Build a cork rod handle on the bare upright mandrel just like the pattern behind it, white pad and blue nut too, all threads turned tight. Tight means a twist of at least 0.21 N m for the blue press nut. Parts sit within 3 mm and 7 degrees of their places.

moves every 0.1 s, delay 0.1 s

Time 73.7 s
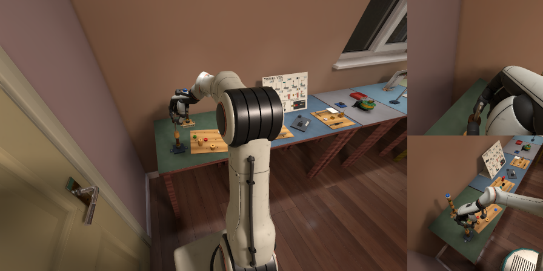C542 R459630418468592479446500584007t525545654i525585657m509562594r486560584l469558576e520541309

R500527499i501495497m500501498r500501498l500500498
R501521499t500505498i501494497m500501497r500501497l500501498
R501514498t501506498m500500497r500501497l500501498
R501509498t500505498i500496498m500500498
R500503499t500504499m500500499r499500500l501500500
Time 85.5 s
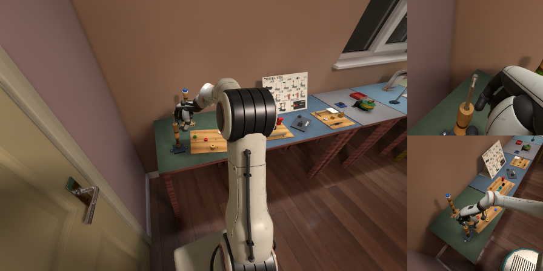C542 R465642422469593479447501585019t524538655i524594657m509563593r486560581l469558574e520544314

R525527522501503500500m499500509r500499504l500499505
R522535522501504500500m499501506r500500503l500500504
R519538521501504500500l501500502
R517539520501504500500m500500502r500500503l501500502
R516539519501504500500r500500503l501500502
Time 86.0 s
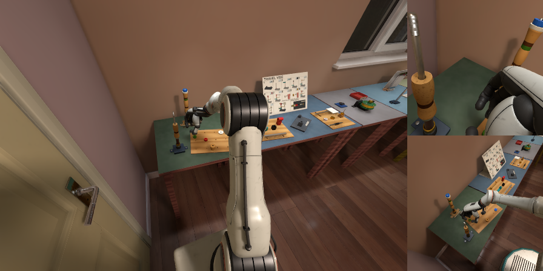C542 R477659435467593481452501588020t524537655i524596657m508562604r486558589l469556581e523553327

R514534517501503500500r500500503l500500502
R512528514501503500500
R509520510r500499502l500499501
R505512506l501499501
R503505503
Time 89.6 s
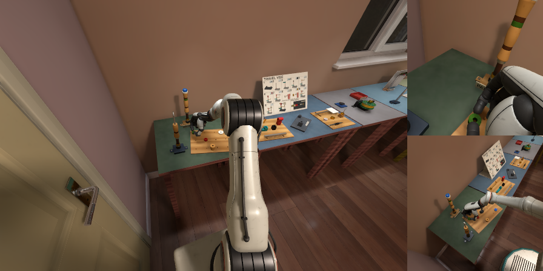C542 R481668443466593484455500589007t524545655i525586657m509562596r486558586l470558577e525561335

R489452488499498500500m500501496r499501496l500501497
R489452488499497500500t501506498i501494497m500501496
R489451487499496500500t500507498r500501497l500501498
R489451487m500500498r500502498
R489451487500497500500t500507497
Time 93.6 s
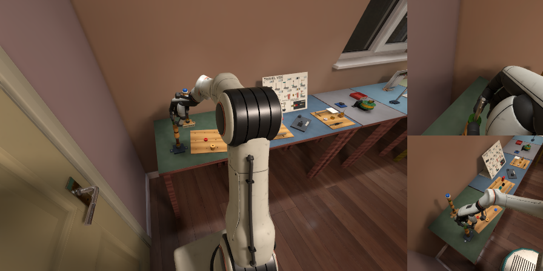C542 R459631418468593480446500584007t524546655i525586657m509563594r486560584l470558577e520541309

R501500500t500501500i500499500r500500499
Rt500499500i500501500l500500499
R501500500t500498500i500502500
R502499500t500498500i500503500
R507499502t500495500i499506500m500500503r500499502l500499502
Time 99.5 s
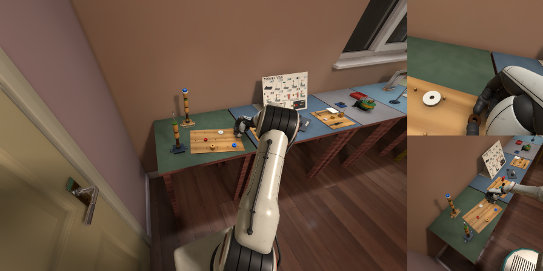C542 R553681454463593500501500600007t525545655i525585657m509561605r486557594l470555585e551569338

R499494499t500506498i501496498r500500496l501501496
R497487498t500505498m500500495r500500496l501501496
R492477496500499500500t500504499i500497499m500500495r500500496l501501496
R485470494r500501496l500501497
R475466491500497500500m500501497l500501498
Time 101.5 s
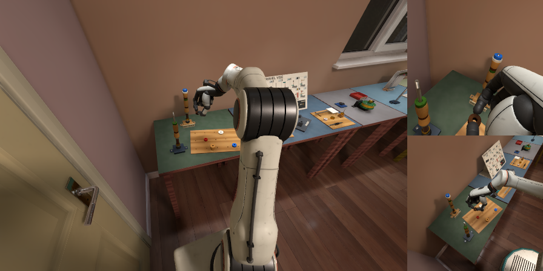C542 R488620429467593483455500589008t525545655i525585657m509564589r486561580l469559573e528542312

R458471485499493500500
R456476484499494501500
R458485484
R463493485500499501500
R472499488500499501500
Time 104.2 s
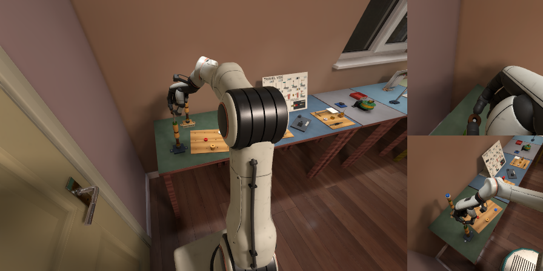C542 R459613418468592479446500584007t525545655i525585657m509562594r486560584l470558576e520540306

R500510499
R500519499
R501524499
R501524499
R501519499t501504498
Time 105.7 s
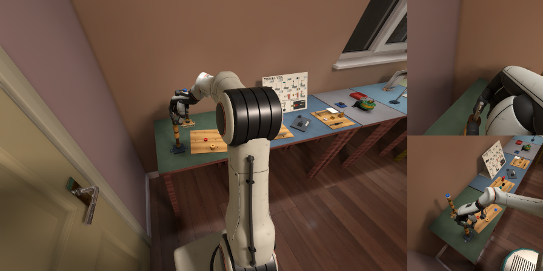C542 R459628419468592479446500584008t525545655i525585657m509562594r486560584l470558576e520541309

R508499503t500497500i499504500
R514499506t500494500i499508500m500499504r500499503l500499502
R524503508t499492500i499510499m500499507l500498505
R534509509500501500500t499495499m500500508l500499506
R540519505500502500500t499498500m500500506r500500503l501499505
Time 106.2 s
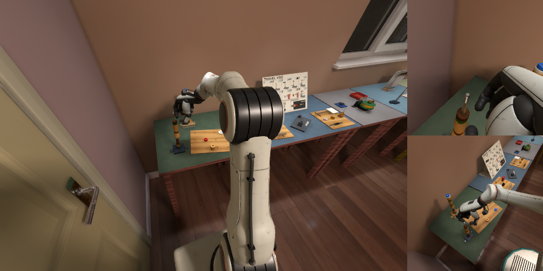C542 R467630422468593479446500584020t525537655i524595657m509561600r486559587l469556580e521542311

R541528499500502500500
R541534494500502500500m500500502r500500503l501500502
R539536492500503500500r500500503
R537536492500503500500
R537536492500503499500r500499502
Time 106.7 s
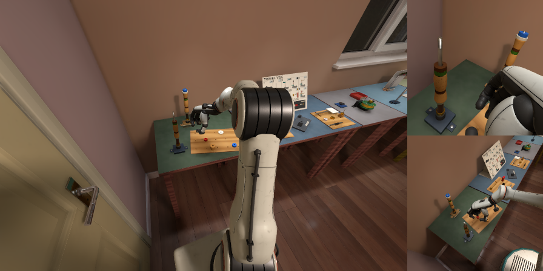C542 R488647421467592481450500587021t524536655i524597656m509562605r486558591l470556584e528543314

R537535491500502499500r500499502
R537535491500502499500
R534533492500502499500
R528527493
R521520495
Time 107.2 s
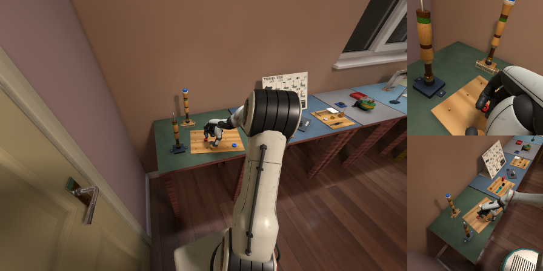C542 R508666417466592482454500589021t524537655i524597656m509562605r486557593l470556584e535547318

R514512496
R507505498
hold
hold
hold
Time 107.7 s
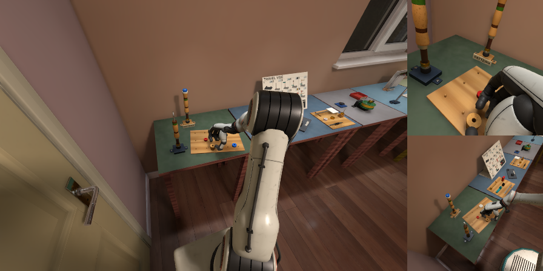C542 R513671416467593482454500589021t524537655i524597656m509562605r486557593l470556584e538549321

hold
hold
R499499499
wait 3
R499503501
R497508504
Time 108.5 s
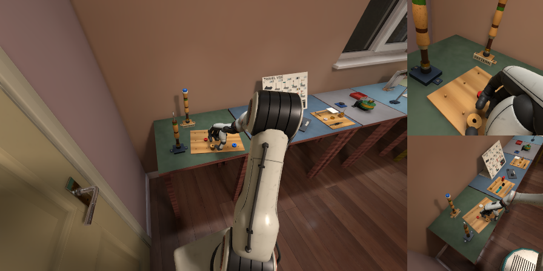C542 R513671416467593482454500589021t524537655i524597656m509562605r486557593l470556584e537549321

R497514504
R499517502501501500500
R500514500
R500509499
R500504500
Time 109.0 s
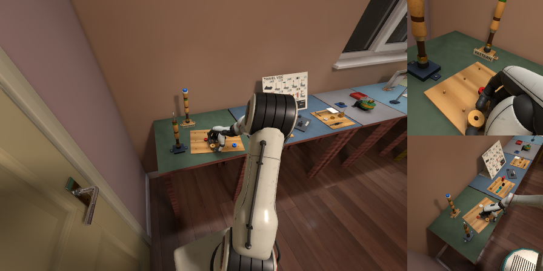C542 R512678418467593483454500589021t524537655i524597656m509562605r486557593l470556584e538552325

R500501499500500500500
hold
hold
Rt500503499i500497500
Rt500505499i500495500
Rt500505500
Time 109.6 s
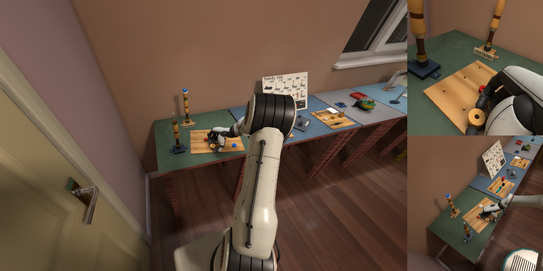C542 R512680418466593483455500589021t524537655i524596656m509562605r486557593l470556584e538553326

Ri500495500
Ri500495500
Rt500497500i500499500
Rt500500499i500499499m500500499r500500499l500500499
Rt501503498i501497498m500500495r500500496l500500496
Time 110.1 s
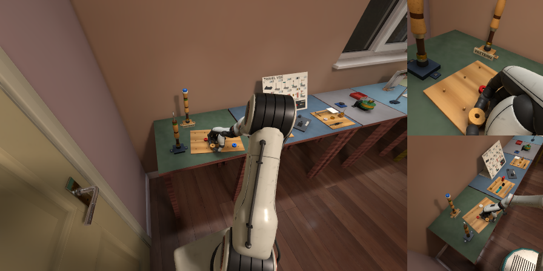C542 R512679418467593483455500589015t524540655i524591657m509562605r486557593l470556584e538553326

R500498499t501505498i501495498l501501496
R500493499t501506498i501494498m500500495r500500496l501501496
R499486499m500500496r500500496l501501497
R495476499m500500496r499500496l501501497
R490467499i501495498m500500496r499501496l500501497
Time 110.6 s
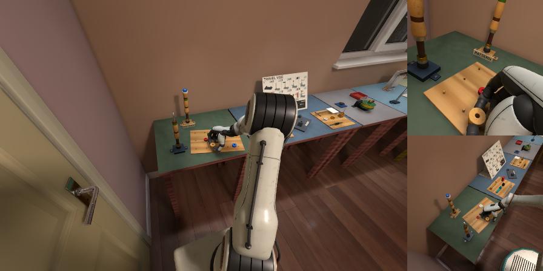C542 R512677418467593483455500589013t524541654i525589656m509562598r486557588l470557579e538552325

R482458499500499500500t500505499m500500496r500501496l500501497
R476454500500498500500m500500496r500501496l500501497
R473452500500498500500m500500496r500501496l500501497
R472453499499498500500
R472453500500497500500m500502498r499502498l500501498
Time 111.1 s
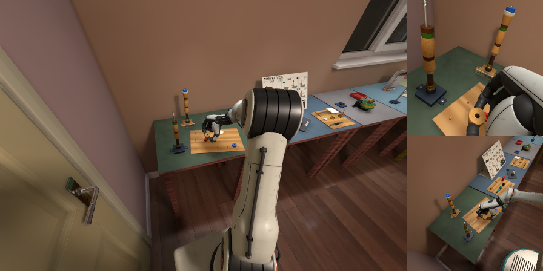C542 R502655418467593483453500588013t524542654i525589656m509562592r486558582l469559574e532544314

R472452500500497501500
R472453499
R472452500500498500500
R472452500500497500500
R471454499
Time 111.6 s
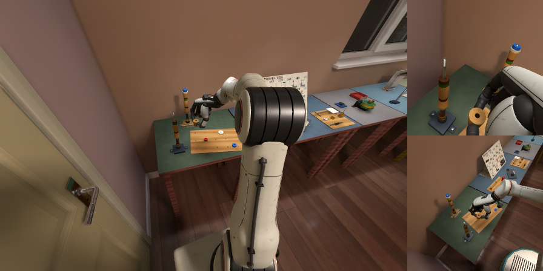C542 R486629418468593481450500586013t524542654i525589656m509564590r485560580l469560572e527539306

R468457499499498501500
R464461500
R463474500
R462484500501499501500
R471495500
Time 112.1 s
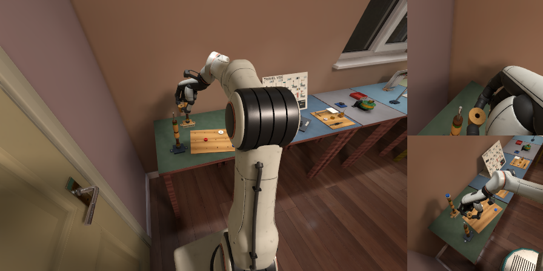C542 R468608418469593479447501585013t524542654i525589656m509564590r485560580l469560572e523539304

R481500499
R492501499
hold
R501499499
hold
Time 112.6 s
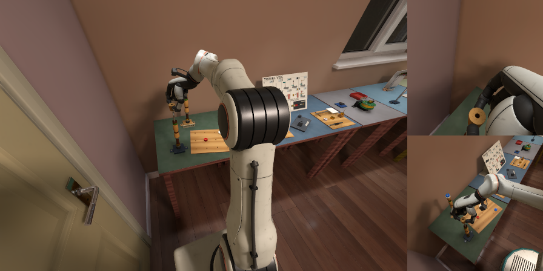C542 R458607418468593480446500584013t524542654i525589656m509564590r485560580l469560572e520539305

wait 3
R502500499
hold
R501499499
hold
hold
R500500499
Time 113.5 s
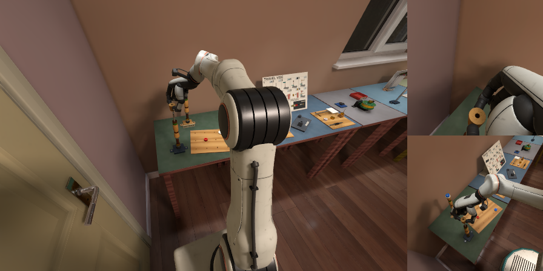C542 R459608418468593480446500584013t524542654i525589656m509564590r485560580l469560572e521539304

R501502499
R501504499
R501504499
R500504498
R500504499
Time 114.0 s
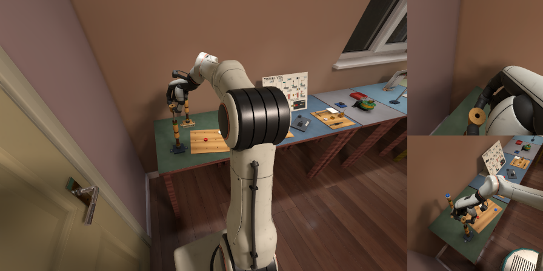C542 R459609418468593480446500584013t524542654i525589656m509564590r485560580l469560572e521539305

R501504499
R501504499
R501502499
hold
hold
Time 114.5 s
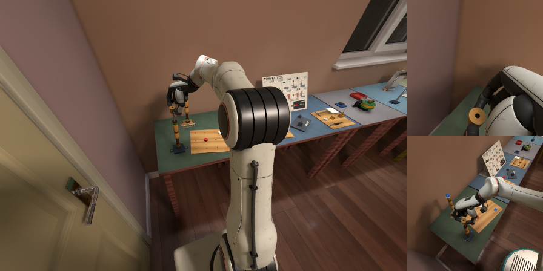C542 R459612418468593480446500584013t524542654i525589656m509564590r485560580l469560572e521539305

R500504499
R500509499
R501516499
R501519499
R501518499
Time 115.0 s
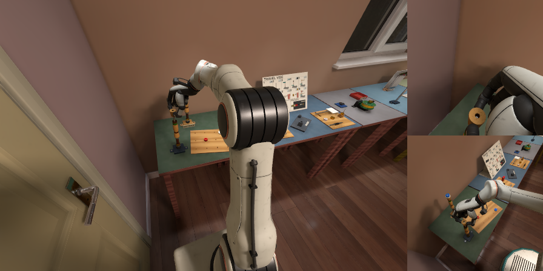C542 R459617418468593480446500584013t524542654i525589656m509564590r485560580l469560572e520540306

R500515499
R501510499
R501507499
R501503499
hold
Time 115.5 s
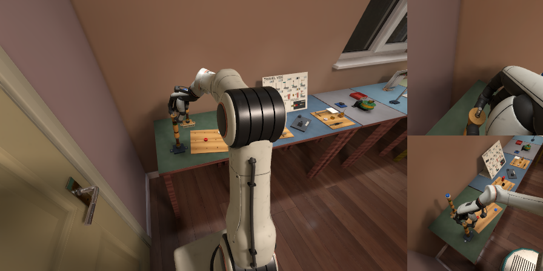C542 R459624418468593480446500584013t524542654i525589656m509564590r485560580l469560572e520540307

Rt502505499m500500499r500501499
hold
Rt501504499i500496499
R500500499t499501500i500499500m500500501r500500501
Rt499500500i500501500m500500501r500499500
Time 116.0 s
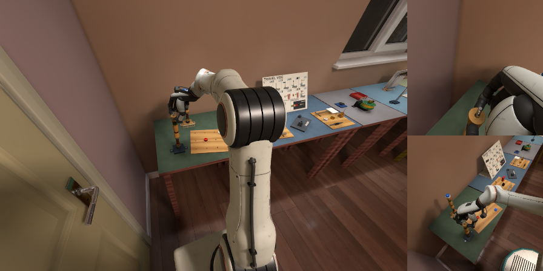C542 R459624418468593480446500584014t525542654i525589656m509564589r486561579l469560572e520540307

R501500499t499499500
R503499500t500498499i500502499
R508499503t500497500i500502500
R514499507t499495500i499506500m500499502r500500502l500499502
R524502513m500499508r500499505
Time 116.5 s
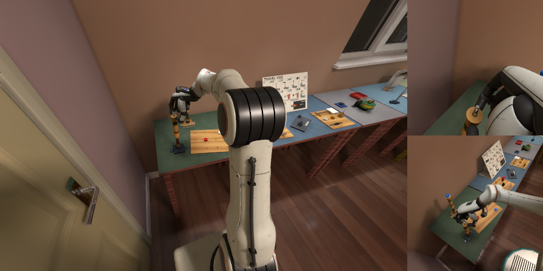C542 R461624419468593480446500584018t524539654i525592656m509564590r486560579l469560572e520541308

R533507518500501500500t500498500m500499508l501497507
R538515519m499500509r500498509l501498504
R540523519500502500500m499499508l501498507
R540529519500502500500r500499506l501499506
R538531518500502500500m500500504r500500503
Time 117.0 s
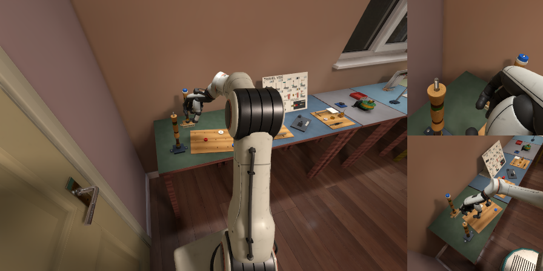C542 R479633429468593480448500586023t524536654i524597656m508562603r486557590l469556580e525545316

R539533518500503499500r500500503
R538533517500503499500l500500501
R538533517501503500500
R538532517501503500500
R538532517501503499500
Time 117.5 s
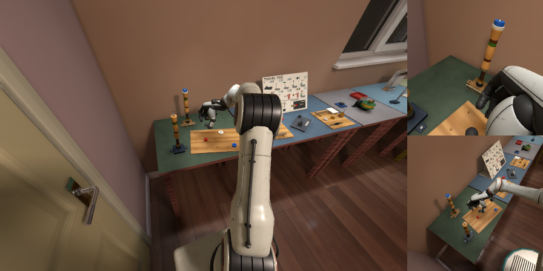C542 R500651440467592481452501588023t524536654i524597656m509562605r486557594l469555584e532554328

R537532517501503499500
R538533518500503500500
R537532518500503500500
R534529516
R529524513
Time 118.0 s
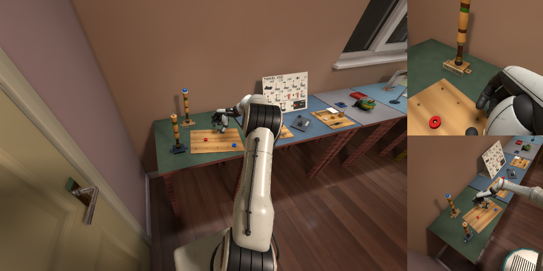C542 R520669450466592482456501590023t524536654i524597656m509562605r486557594l469555584e541568340

R521517509502501499500
R513511505
R506504502
hold
hold
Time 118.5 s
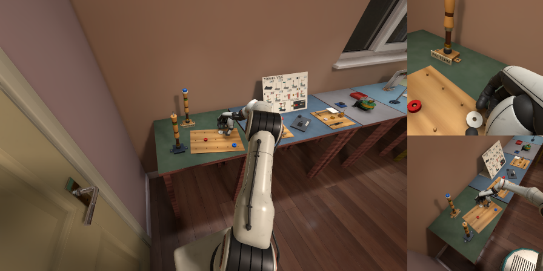C542 R529677454466593483457500590023t524536654i524597656m509562605r486557594l469555584e546578345

hold
hold
hold
R498498499
hold
hold
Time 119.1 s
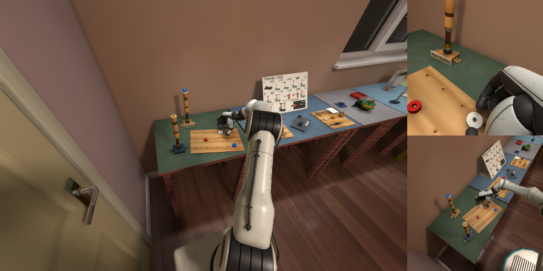C542 R528677454466593484457500590023t524536654i524597656m509562605r486557594l469555584e546577345

hold
R499502502
R498505504
R497508504
R498509504
R499507502
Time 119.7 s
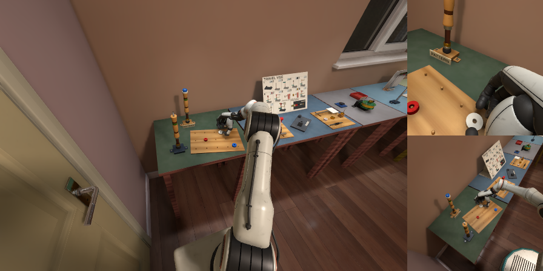C542 R528679456466593483457500590023t524536654i524597656m509562605r486557594l469555584e546580346

R500505500
R500502499500501500500
hold
hold
Rt500503500i500498500
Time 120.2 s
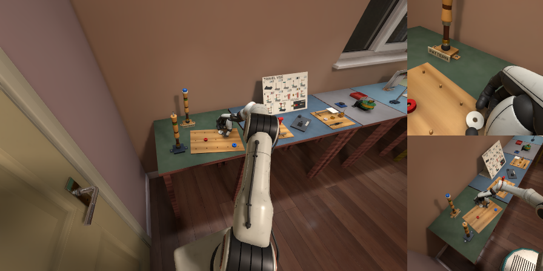C542 R528682457466593483458501591023t524536654i524597656m509562605r486557594l469555584e546582347

Rt501505500i501495500
hold
Rt500503500i500495500
Ri500495500
Rt500502500i500495500
